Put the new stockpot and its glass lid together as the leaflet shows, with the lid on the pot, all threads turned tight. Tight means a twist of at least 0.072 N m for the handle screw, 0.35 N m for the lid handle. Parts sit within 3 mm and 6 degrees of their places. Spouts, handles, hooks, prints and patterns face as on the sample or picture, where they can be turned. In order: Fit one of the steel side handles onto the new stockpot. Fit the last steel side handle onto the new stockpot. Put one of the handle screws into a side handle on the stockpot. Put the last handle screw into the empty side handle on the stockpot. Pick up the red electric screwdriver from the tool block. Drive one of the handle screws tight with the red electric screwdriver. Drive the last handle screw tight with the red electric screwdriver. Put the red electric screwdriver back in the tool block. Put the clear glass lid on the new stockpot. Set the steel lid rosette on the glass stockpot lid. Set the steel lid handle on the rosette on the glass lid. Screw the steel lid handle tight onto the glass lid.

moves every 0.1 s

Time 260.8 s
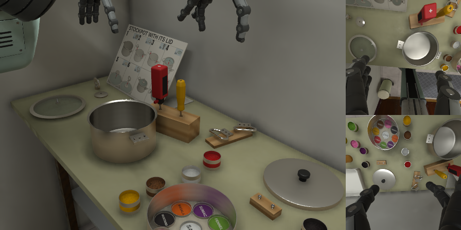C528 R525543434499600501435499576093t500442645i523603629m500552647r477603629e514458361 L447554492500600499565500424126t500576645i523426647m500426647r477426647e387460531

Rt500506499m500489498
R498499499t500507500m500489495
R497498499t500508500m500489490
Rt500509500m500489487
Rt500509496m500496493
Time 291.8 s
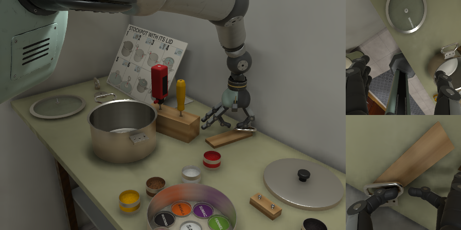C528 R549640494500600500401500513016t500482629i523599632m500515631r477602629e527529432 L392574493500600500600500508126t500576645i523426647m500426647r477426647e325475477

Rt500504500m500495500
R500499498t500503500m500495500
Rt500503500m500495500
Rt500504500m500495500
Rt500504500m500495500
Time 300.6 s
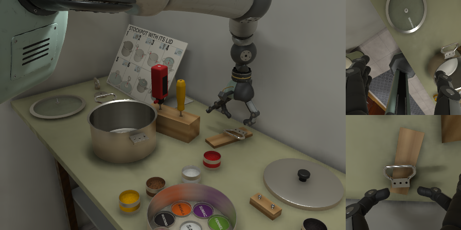C528 R551631490500600500428500569049t500466630i523602629m500533631r477601630e536526424 L392573493500600500600500508126t500576645i523426647m500426647r477426647e325475477

R509496498
R502497498
R500498498
hold
hold
hold
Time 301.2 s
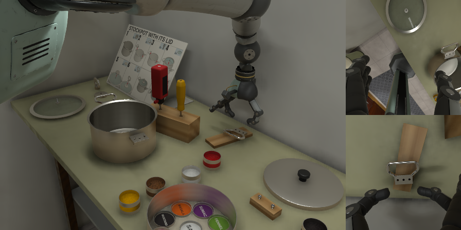C528 R553630490500600500428500569049t500466630i523602629m500533631r477601630e536526425 L392573493500600500600500508126t500576645i523426647m500426647r477426647e325475477

R499504498500501500500
R498509498
R498514499
R498518499
R498519498
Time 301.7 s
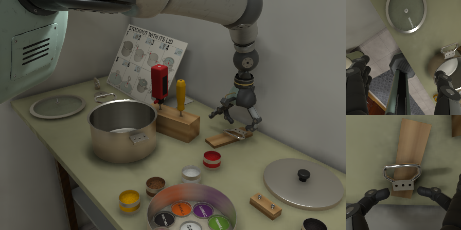C528 R553638490500600500429500570049t500466630i523602629m500533631r477601630e533530427 L392574493500600500600500508126t500576645i523426647m500426647r477426647e325475477

R499516498
R499508498
hold
hold
hold
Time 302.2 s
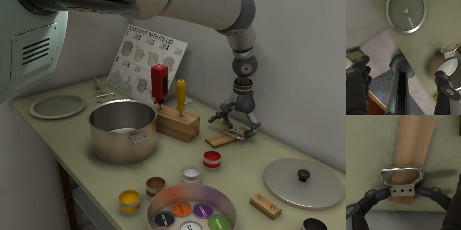C528 R552641490500600500429500570049t500466630i523602629m500533631r477601630e530533428 L392573493500600500600500508126t500576645i523426647m500426647r477426647e325475477

R500500498t500503499m500496500
Rt500504499m500495500
Rt500504499m500495500
Rm500495500
Rt500505500m500495500
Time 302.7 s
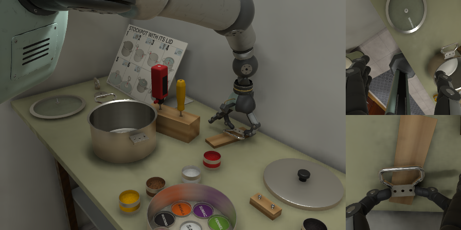C528 R553642490500600500429500570040t500469629i523602629m500528631r477601630e529534428 L392574493500600500600500508126t500576645i523426647m500426647r477426647e325475477

Rt500506500m500495500
Rt500503499m500497498r500501499
Rt500504498i500496504m500493497r500499501
Rt500504498i500494505m500492497r500497503
Rt500506498i500494505m500491497r500496503
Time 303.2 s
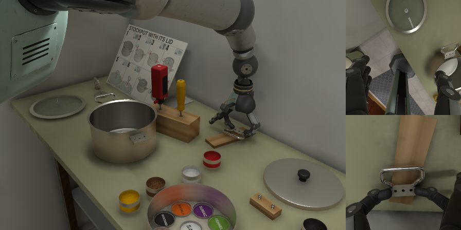C528 R553642490500600500429500570039t500470629i523599633m500527631r477599632e529534428 L392574493500600500600500508126t500576645i523426647m500426647r477426647e325475477

Ri500495504m500490496r500496504
R499496497t500507497i500494505m500489496r500496503
R498490497i500494504m500488496r500495504
R497473497500498500500
R494458496500494500500t500509497m500487495e521469490
